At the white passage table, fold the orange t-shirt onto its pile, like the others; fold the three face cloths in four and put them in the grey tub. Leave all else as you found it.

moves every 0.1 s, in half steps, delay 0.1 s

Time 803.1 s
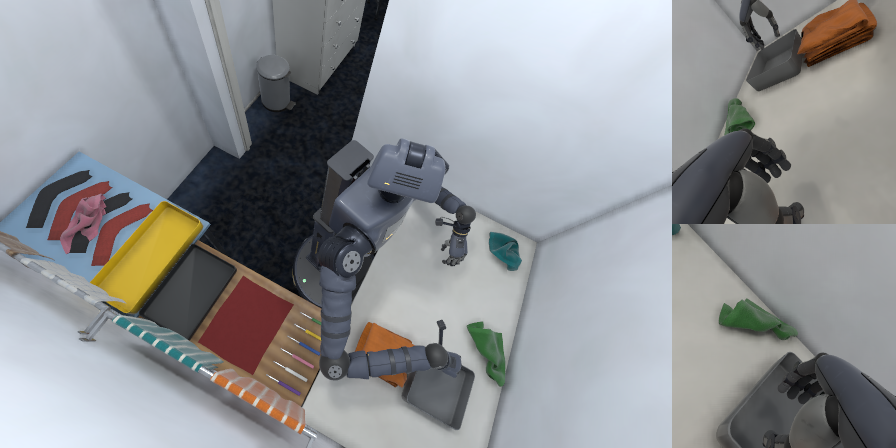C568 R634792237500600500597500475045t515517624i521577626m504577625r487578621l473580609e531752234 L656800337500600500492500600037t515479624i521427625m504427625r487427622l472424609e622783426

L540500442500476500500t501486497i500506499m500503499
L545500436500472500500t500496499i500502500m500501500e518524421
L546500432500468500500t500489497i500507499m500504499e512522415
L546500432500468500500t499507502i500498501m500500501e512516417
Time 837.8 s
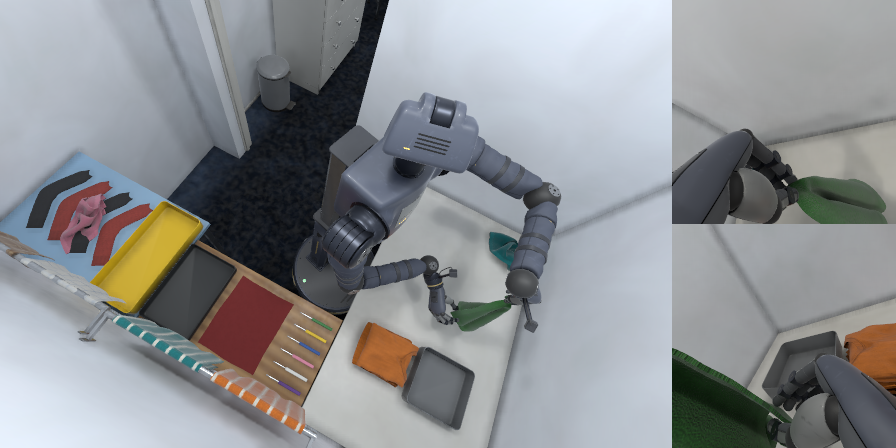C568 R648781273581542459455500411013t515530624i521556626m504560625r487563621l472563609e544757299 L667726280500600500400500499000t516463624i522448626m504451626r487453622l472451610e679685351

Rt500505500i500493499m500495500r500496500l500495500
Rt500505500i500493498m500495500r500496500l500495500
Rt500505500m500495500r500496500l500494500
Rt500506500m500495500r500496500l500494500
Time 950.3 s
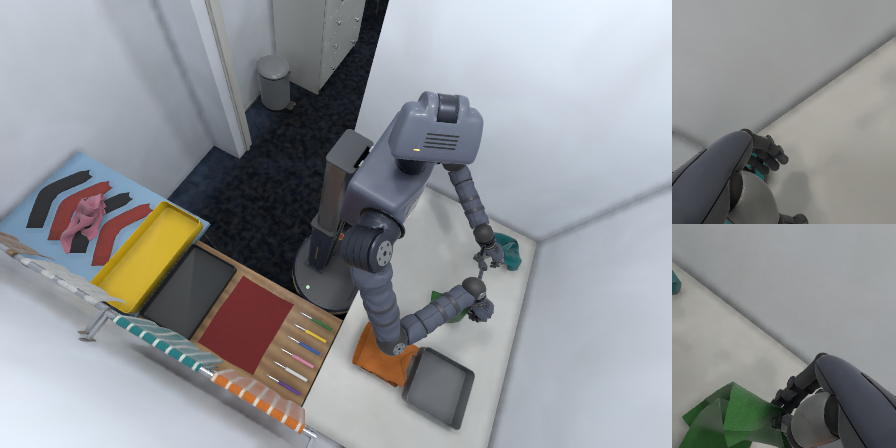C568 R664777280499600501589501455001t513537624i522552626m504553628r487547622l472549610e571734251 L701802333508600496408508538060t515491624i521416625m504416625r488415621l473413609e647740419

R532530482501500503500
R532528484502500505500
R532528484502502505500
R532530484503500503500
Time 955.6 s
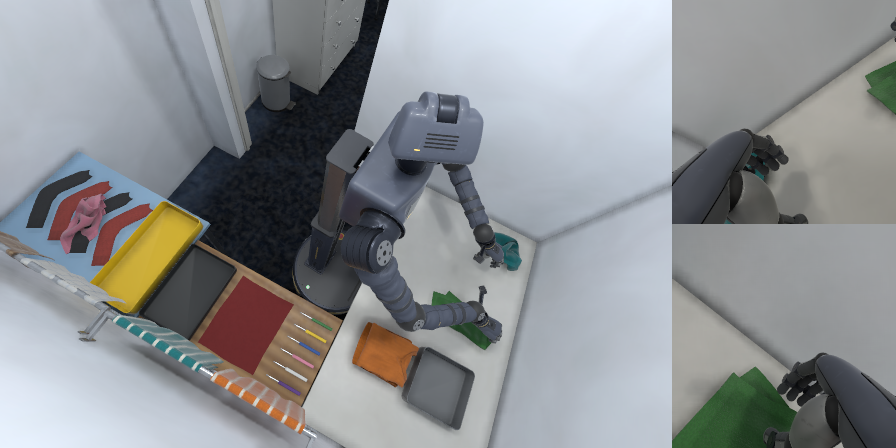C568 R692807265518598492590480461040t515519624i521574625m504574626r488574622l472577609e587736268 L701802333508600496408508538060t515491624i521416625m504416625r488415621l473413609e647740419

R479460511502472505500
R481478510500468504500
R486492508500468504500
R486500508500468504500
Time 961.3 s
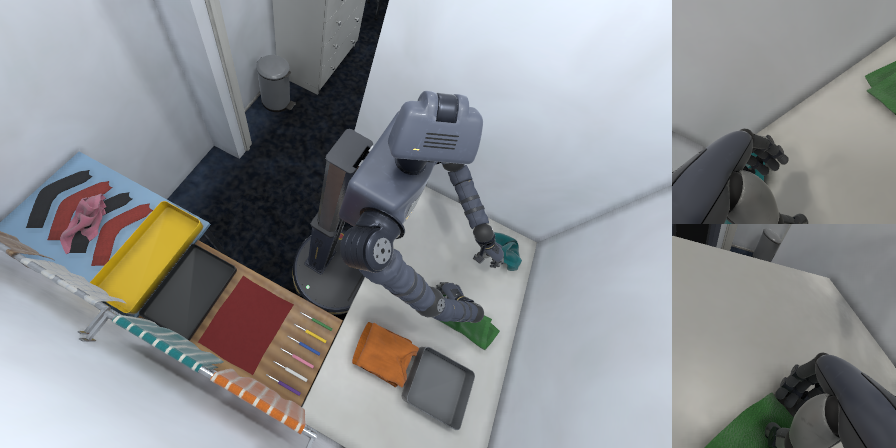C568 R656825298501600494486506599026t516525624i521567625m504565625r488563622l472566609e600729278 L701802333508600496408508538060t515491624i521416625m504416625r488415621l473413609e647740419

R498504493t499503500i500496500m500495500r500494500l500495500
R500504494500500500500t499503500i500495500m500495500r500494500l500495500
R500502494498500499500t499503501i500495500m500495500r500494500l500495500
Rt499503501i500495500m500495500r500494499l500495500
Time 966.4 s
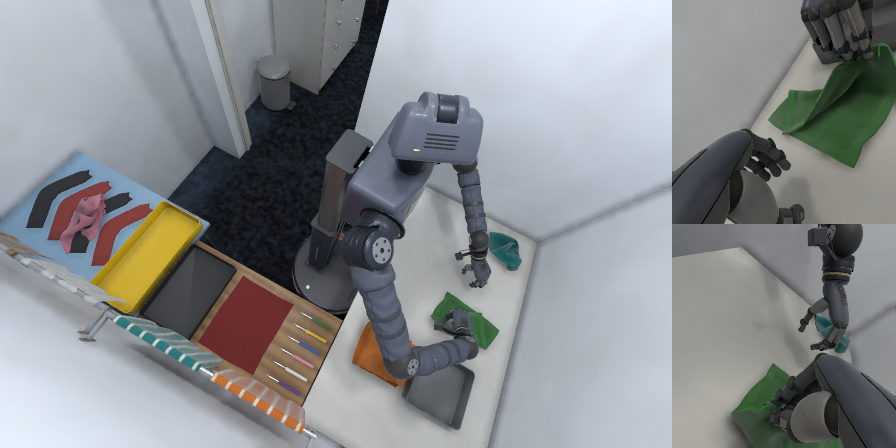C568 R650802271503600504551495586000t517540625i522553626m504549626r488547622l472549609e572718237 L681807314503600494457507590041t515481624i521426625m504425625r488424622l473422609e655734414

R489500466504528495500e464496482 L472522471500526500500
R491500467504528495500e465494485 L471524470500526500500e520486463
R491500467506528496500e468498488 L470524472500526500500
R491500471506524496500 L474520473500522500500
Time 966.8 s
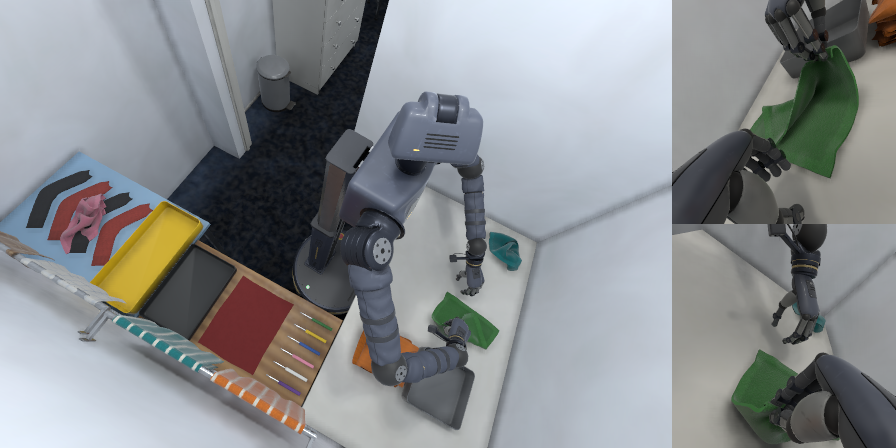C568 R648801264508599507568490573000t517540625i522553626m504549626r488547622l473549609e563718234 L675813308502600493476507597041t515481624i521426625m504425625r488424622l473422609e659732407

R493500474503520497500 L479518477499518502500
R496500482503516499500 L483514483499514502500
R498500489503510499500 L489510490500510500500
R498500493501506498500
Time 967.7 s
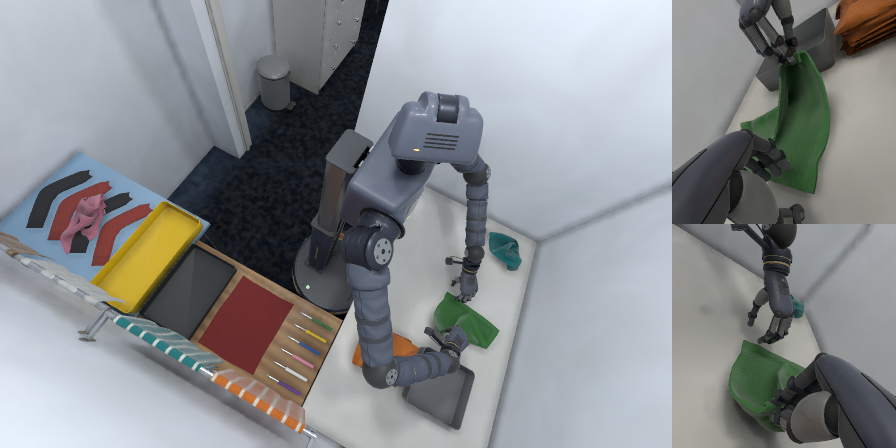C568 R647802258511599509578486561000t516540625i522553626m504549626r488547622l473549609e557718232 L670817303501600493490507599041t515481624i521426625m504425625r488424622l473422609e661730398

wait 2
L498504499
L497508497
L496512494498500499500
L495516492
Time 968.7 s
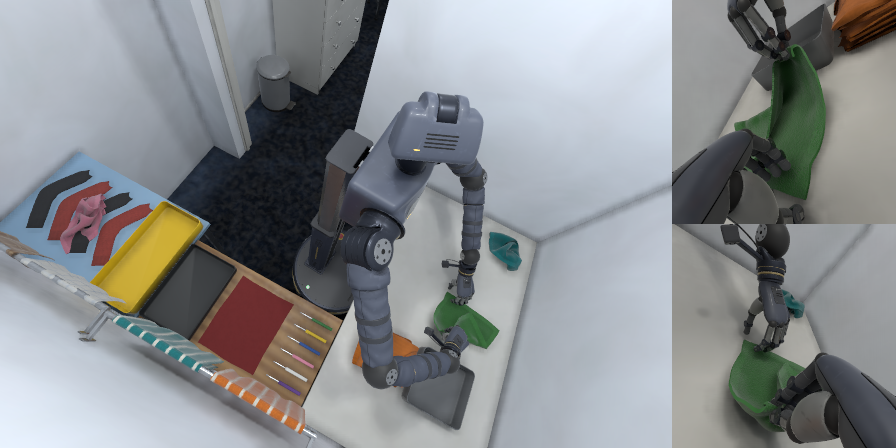C568 R647802258511599509578486561000t516540625i522553626m504549626r488547622l473549609e557718232 L669822300501600491490509599041t515481624i521426625m504425625r488424622l473422609e659732395

L496514494
L498508495497500501500
L499506497t500499500
hold
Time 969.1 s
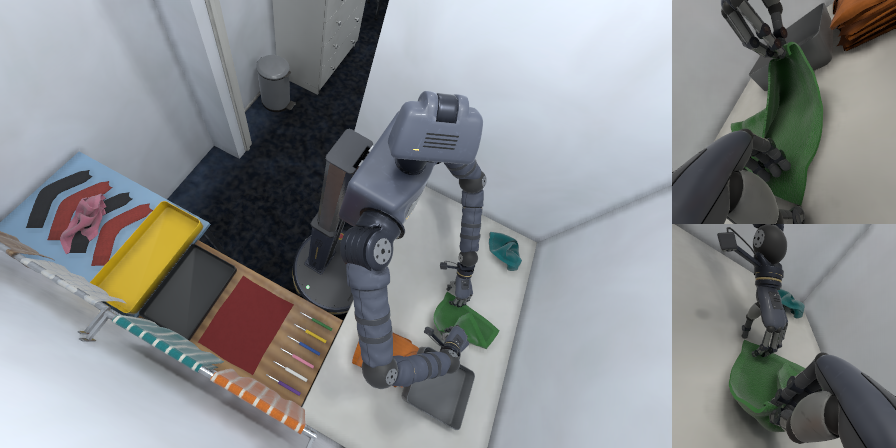C568 R647801258511599509578486561000t516540625i522553626m504549626r488547622l473549609e557718232 L668824299501599490490510599043t514483624i521426625m504425625r488424622l473422609e658733392

Lt501497500
hold
Lt501495500i500504500m500504500r500504500l500504500
Lt501494500m500505500r500505500l500505500
L499508497498500499500i500504500m500505500r500505500l500505500
L500508496496500499500i500504500m500505500r500505500l500505500
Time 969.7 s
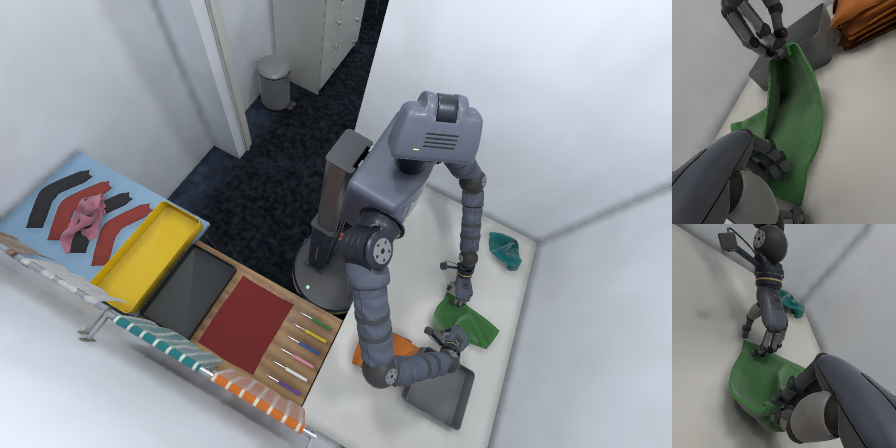C568 R647802258511599509578486561000t516540625i522553626m504549626r488547622l473549609e557718232 L668824299501600490490510599040t514483624i521428625m504428625r488428622l473425609e658733391

L500508496t501494500i500504500m500505500r500505500l500505500
L500508496496500500500i500504500m500505500r500505500l500505500
L500508496t500494500i500504500m500505500r500505500l500505500
L500508496494500500500t500493500i500504500m500505500r500505500l500505500
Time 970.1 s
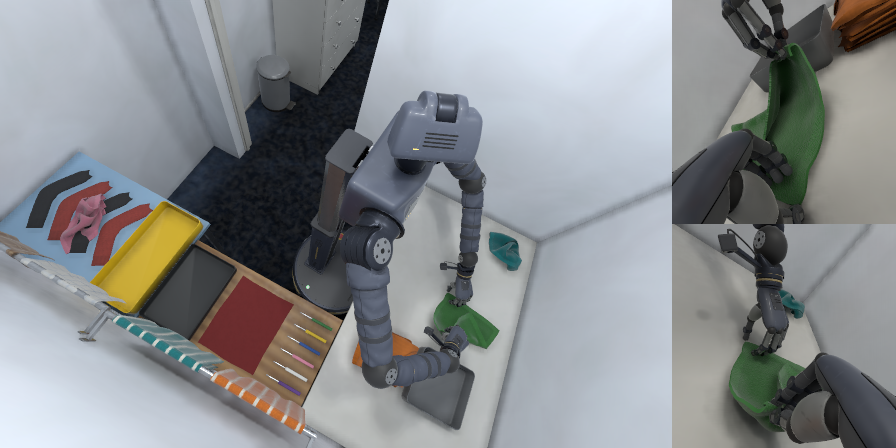C568 R647801258511599509578486561000t516540625i522553626m504549626r488547622l473549609e557718232 L668824298501599489490511599032t515481625i521433625m504435625r488434622l473432609e658733391

L500508496t500493500i500505500m500505500r500505500l500505500
L499510497494500498500t500492500i500505500m500505500r500505500l500505500
L500510496494500498500t500492500i500505500m500505500r500505500l500505500
L500510496494500500500t500491499i500505500m500505500r500505500l500505500
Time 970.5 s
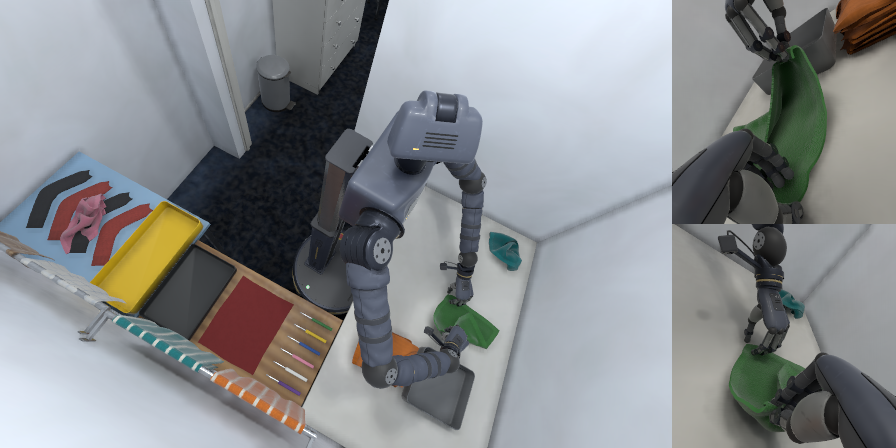C568 R647801258511599509578486561000t516540625i522553626m504549626r488547622l473549609e557718232 L668824297502599486490514598023t515478625i521439625m504441626r488440622l472438609e658733391

L500510496492500499500t500491499i500505500m500506500r500505500l500505500
L500510496492500499500t501491499i500505500m500506500r500505500l500505500
L499508497492500499500i500505500m500506500r500505500l500506500
L499508497490500498500t500494500i500506500m500506500r500505500l500506500
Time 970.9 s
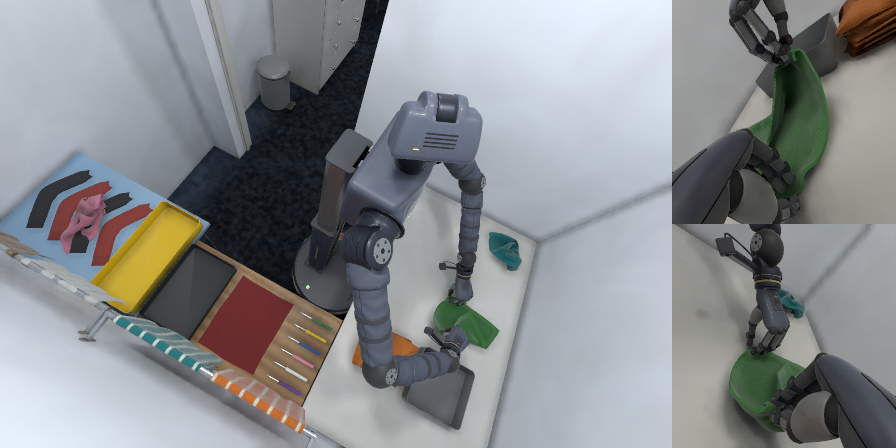C568 R647802258511599509578486561000t516540625i522553626m504549626r488547622l473549609e557718232 L669824296502598482490519598008t515470624i521445626m504448626r488446622l472445609e658733390

L499508497489500500500t500495500i500506499r500505500
Lt500495500i500505499l501503500
L498508499498500499500t500494500m500501499
L498508499t500494500
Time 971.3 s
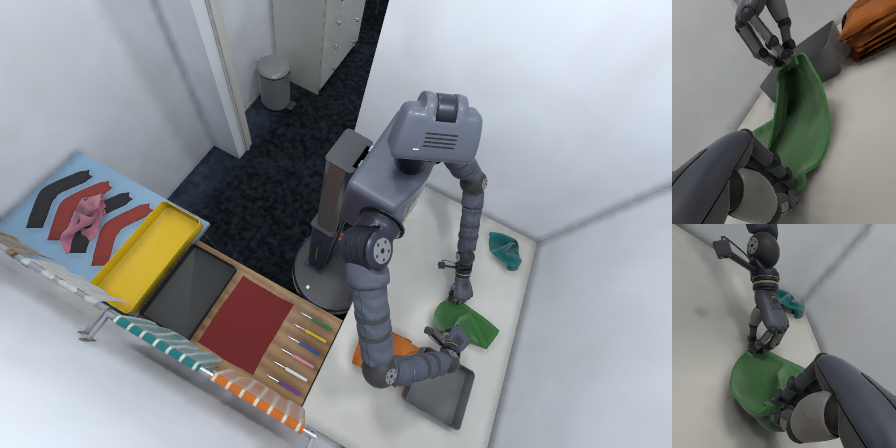C568 R647801258511599509578486561000t516540625i522553626m504549626r488547622l473549609e557718232 L669824295502597476490524596000t515464624i521451625m504453626r488452622l472450609e659732390

Lt500493499
Lt501493500
Lt501493500
Lt501493499
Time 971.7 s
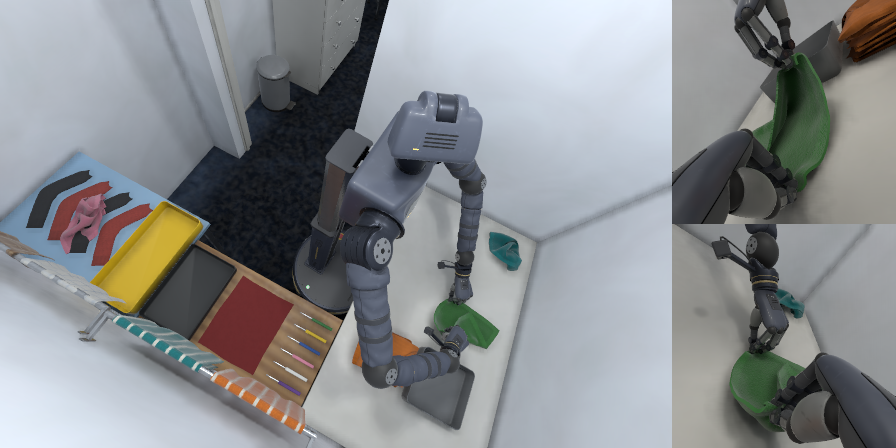C568 R647801258511599509578486561000t516540625i522553626m504549626r488547622l473549609e557718232 L668824295503597475490525596000t514460625i521452625m504452626r488453622l473451609e658733390

Lt502488495i499506497m500504498
Lt504469486i498517492m501508495
Lt507455475i497524487m502513493
Lt509453471i497526485m502513492
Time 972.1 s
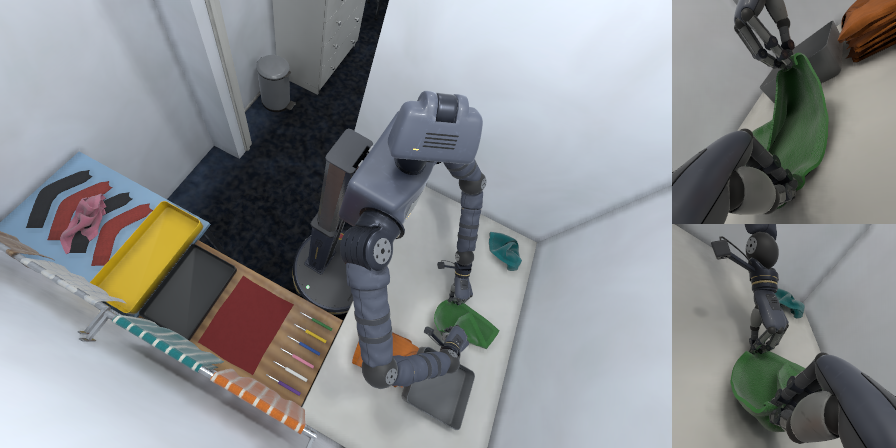C568 R647802258511599509578486561000t516540625i522553626m504549626r488547622l473549609e557718232 L668824295503597475490525596000t513457625i521452625m504453625r488453622l473451609e658733390

Li496526485
hold
hold
L499500504
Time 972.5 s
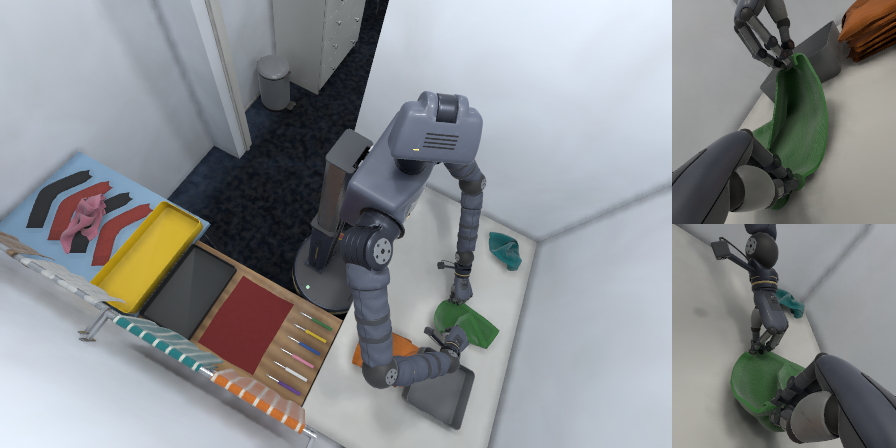C568 R647802258511599509578486561000t516540625i522553626m504549626r488547622l473549609e557718232 L668824295503597475490525596000t513451623i522452625m503452625r488453622l473451609e658733390

L498492506502498501500
L496484505502496501500
L497474508502496501500
L498466510502494501500
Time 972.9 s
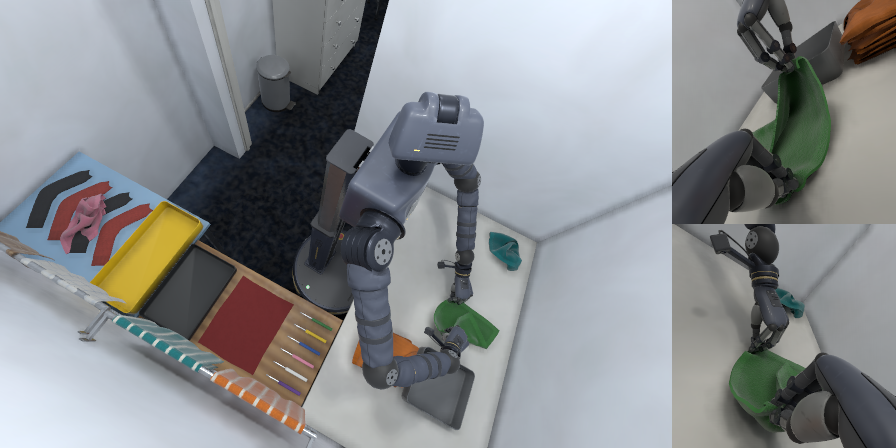C568 R647802258511599509578486561000t516540625i522553626m504549626r488547622l473549609e557718232 L668822295503597476488524596000t513450623i522452625m503452625r488453622l473451609e655736394

L497462508502492501500
L499466508504494501500
L500472506503494499500
L498480506503496499500
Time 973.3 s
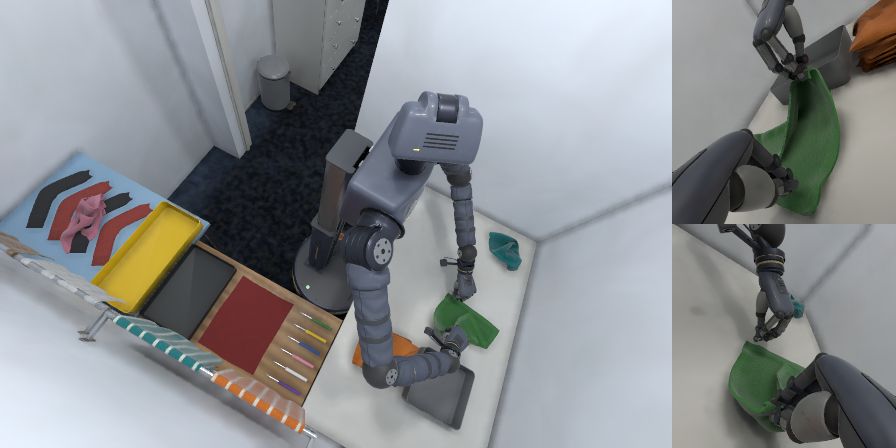C568 R647802258511599509578486561000t516540625i522553626m504549626r488547622l473549609e557718232 L668814297503598479483522596000t513450623i522452625m503452625r488453622l473451609e650740402

L499486504502498501500t502506501i499498500m501498500r500496500l500498500
L501490503l500496500
Li499499500
Lt502488495i499508497m500503498
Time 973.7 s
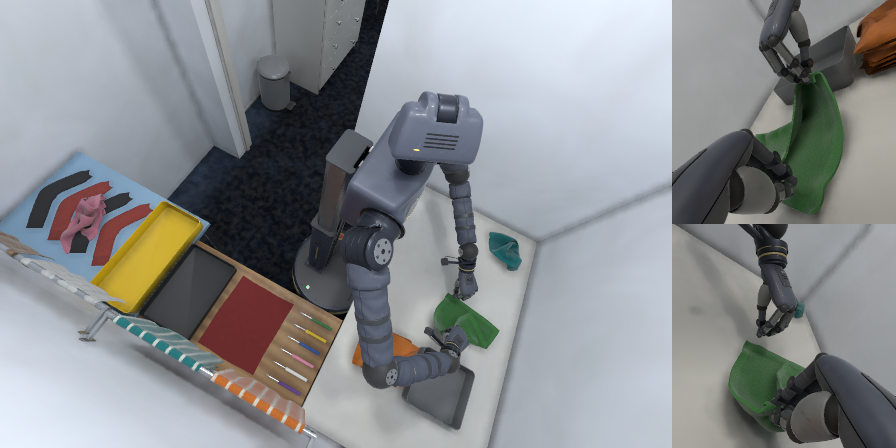C568 R647802258511599509578486561000t516540625i522553626m504549626r488547622l473549609e557718232 L668812298504598480482521596000t514455624i522448626m504450626r488450622l473449609e649741405

Lt502485493i499510496
Lt502493497i500506498m500501499
Lt501501500i500502500m500499500
L498500499t501503500i500501500
L496500499t500502500
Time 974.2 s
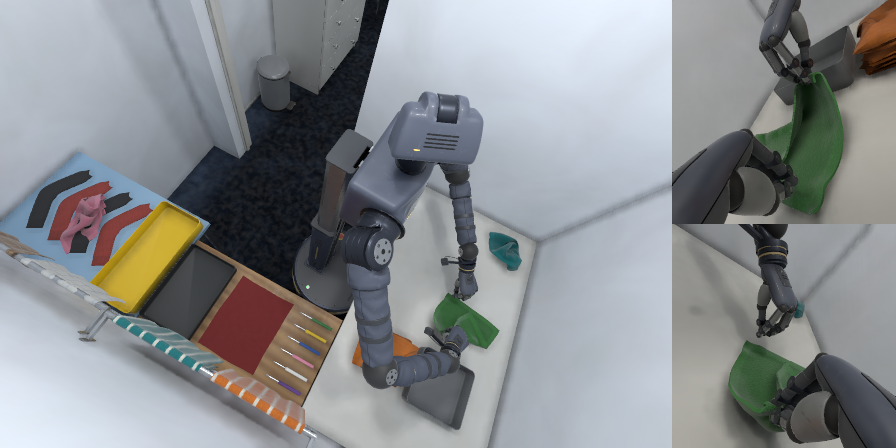C568 R647802258511599509578486561000t516540625i522553626m504549626r488547622l473549609e557718232 L667812298504598480482521596000t514453623i523448626m503450625r488449622l473447609e649741405

hold
Lt500499499
L500500500
hold
L500500500500498500500t500502500i501499500m499497501r500498500l499497500
L500502500500494500500t500513502i501490502m499488502r499490501l499490501
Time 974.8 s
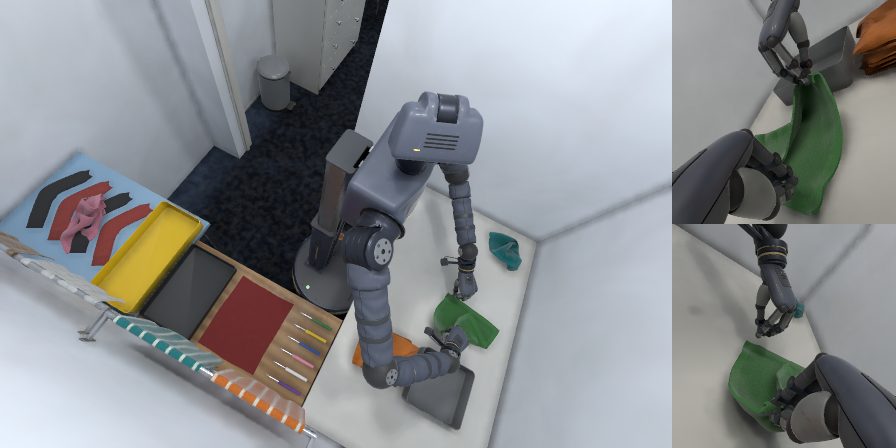C568 R647802258511599509578486561000t516540625i522553626m504549626r488547622l473549609e557718232 L667812298504598480482521596000t514455622i523449626m503450625r488449622l473447609e649741405

L499504497502490501500t500524502i500478501m499478502r499479501l499480500
L497506497502486501500t500525501i499481500m500481500r500483500l501481500
L496508499502482501500i499483499m501486499r501491499l501487499
L496510499504478501500t501507500i499493499r501493499l501493499
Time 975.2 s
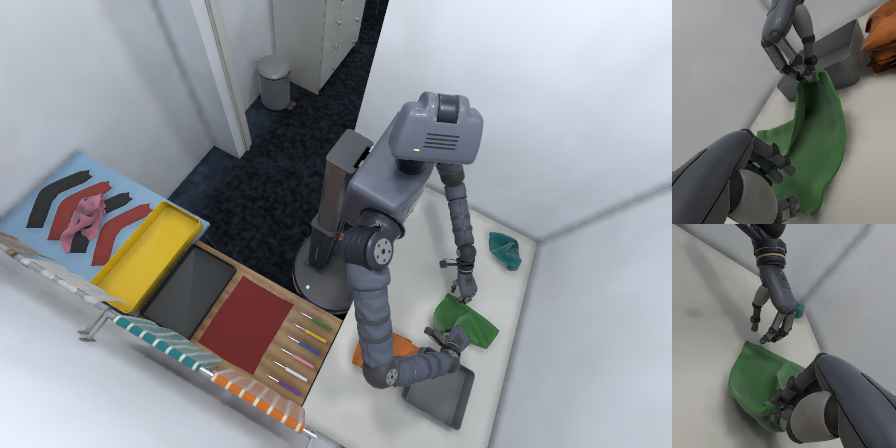C568 R647802258511599509578486561000t516540625i522553626m504549626r488547622l473549609e557718232 L667812298505598481475520595030t514476624i523431627m502430627r487431623l472429610e644745404

L499512497504476501500i499497499
L497512497504476501500t501500500
L497512497504476501500
L497510497504476501500t501499500i499501499m501501499
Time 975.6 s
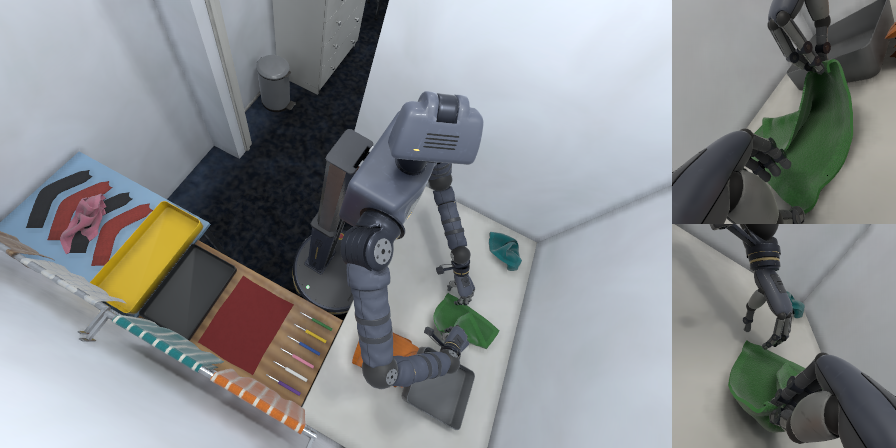C568 R647802258511599509578486561000t516540625i522553626m504549626r488547622l473549609e557718232 L666815297506599484458517589044t514483624i522424626m503424626r488425622l473422609e634751401

L496510499504476501500
L496510499504476501500
L497512497504476501500
L497512497504476501500
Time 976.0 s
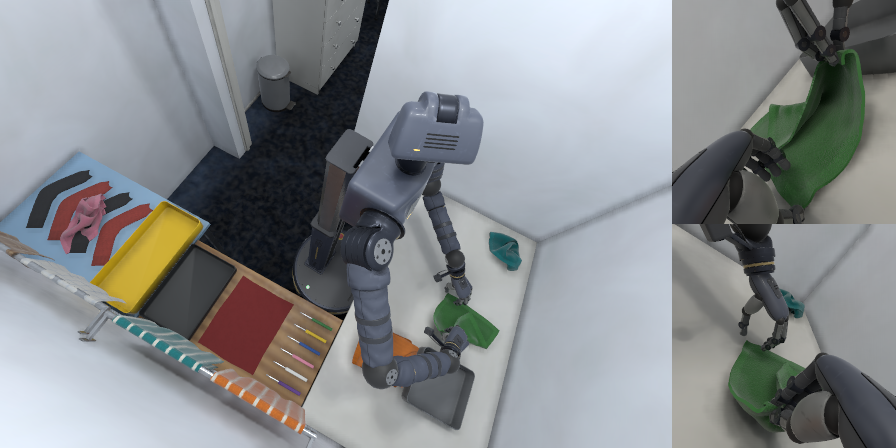C568 R647802258511599509578486561000t516540625i522553626m504549626r488547622l473549609e557718232 L666817297507599488442514580042t515482624i521425625m504425625r488424622l473422609e623755397

L497510497504478501500
L499508497504480501500
L499508497504484501500
L499504497502488501500
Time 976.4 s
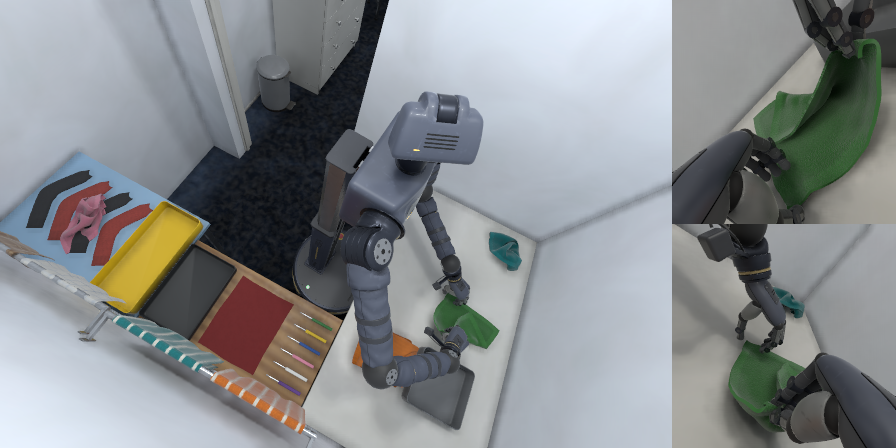C568 R647802258511599509578486561000t516540625i522553626m504549626r488547622l473549609e557718232 L665820297507599492429510570042t515482624i521425625m504425625r488424622l473422609e616757390

hold
L500500500500498500500
hold
hold
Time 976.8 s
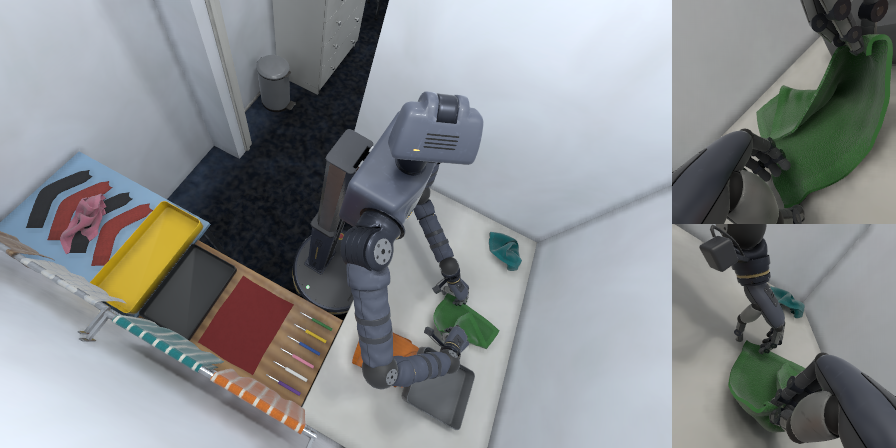C568 R647802258511599509578486561000t516540625i522553626m504549626r488547622l473549609e557718232 L665820296507600493425510565042t515482624i521425625m504425625r488424622l473422609e613757388

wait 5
L502502501
L502506501
L502510501
L501512498
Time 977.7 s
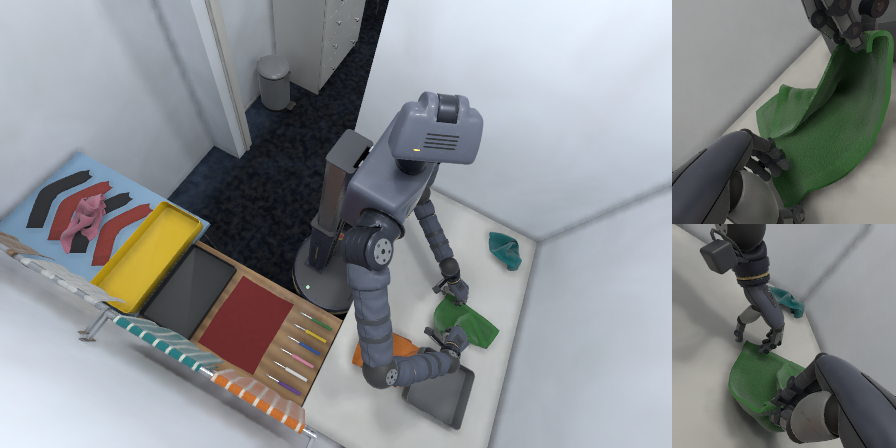C568 R647802258511599509578486561000t516540625i522553626m504549626r488547622l473549609e557718232 L666821296507600494425510566042t515482624i521425625m504425625r488424622l473422609e614757388

L501514498
L501514498
L501510498
L500506500
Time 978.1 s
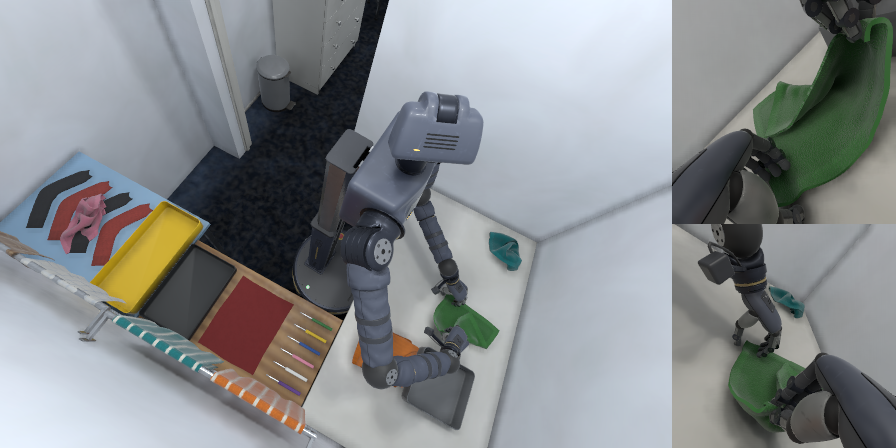C568 R647802258511599509578486561000t516540625i522553626m504549626r488547622l473549609e557718232 L666824296507600493425510566042t515482624i521425625m504425625r488424622l473422609e614757387

L500506500
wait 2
L502506501t500496500i500503500m500504500r500504500l500505500
L503506499499500497500t500495500i500504500m500505500r500505500
L503506499r500505500l500505500
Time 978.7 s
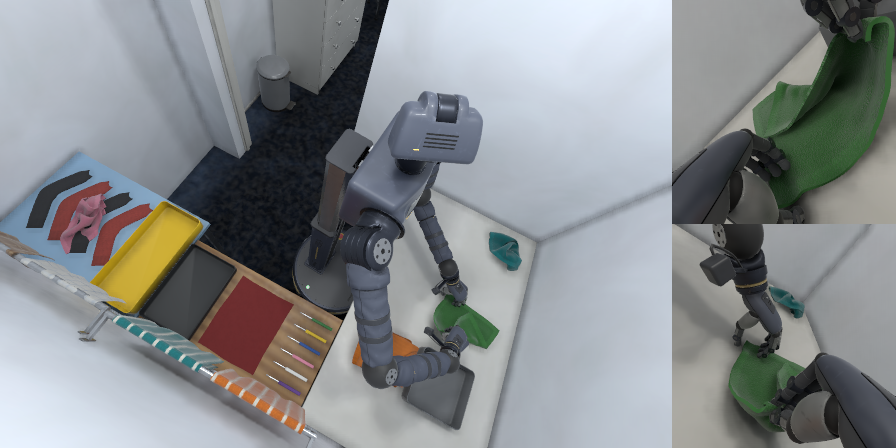C568 R647802258511599509578486561000t516540625i522553626m504549626r488547622l473549609e557718232 L666824296507600493425509566042t515483624i521426625m504426625r488425622l473424609e614756386

L503506497499500497500i500503500m500505500r500505500l500505500
L505506498497500497500t500495500i500503500m500505500r500505500l500505500
L505506498i500503500m500505500r500505500l500505500
L504508500499500497500t501495500i500503500m500505500r500505500l500505500
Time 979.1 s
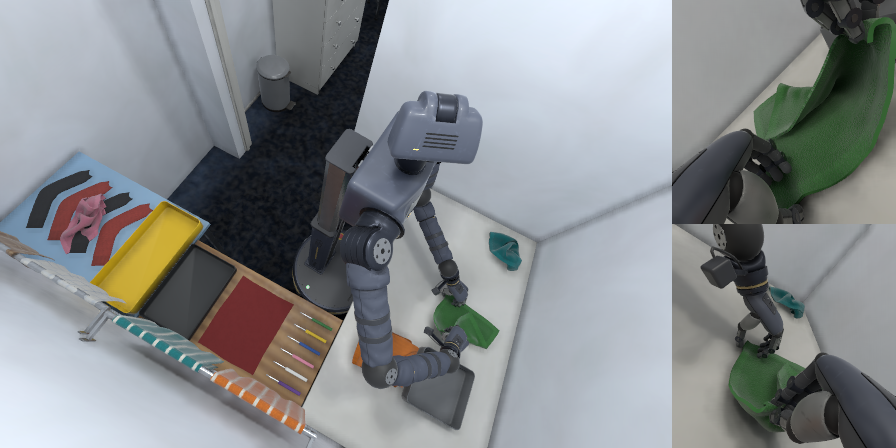C568 R647802258511599509578486561000t516540625i522553626m504549626r488547622l473549609e557718232 L667824295508599492425512565035t514481624i521430625m504433625r488432622l472431609e614756386

L504508500498500495500t501494500i500503500m500505500r500505500l500505500
L503508499i500503500m500505500r500505500l500505500
L503508499497500497500t500494500i500503501m500505500r500505500l500505500
L505508498496500494500t500493500i500503501m500505500r500505500l500505500
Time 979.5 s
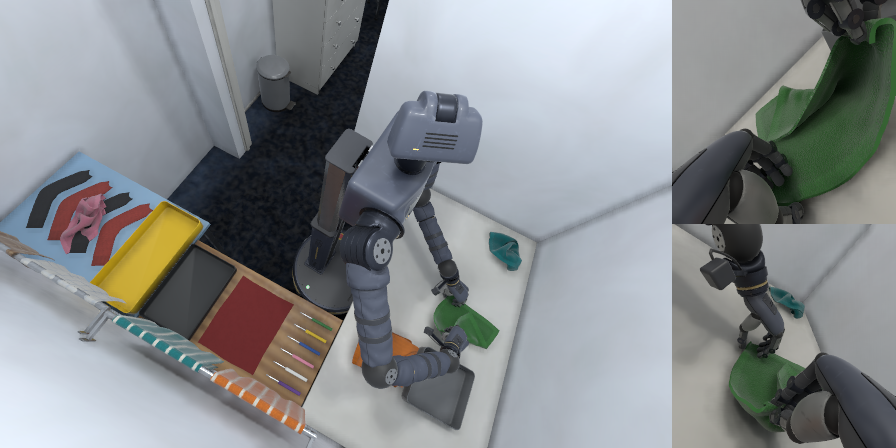C568 R647801258511599509578486561000t516540625i522553626m504549626r488547622l473549609e557718232 L667824294510599491426514565027t515478625i521434625m504439625r488438622l472437609e614756385

L504508500496500494500t500493500i500504500m500505500r500505500l500505500
L504510500496498494500t500492500i500506500m500505500r500505500l500505500
L504510500494498493500t501492500i500506500m500505500r500505500l500505500
L504510500493500491500t501492500i500506500m500505500r500505500l501505500
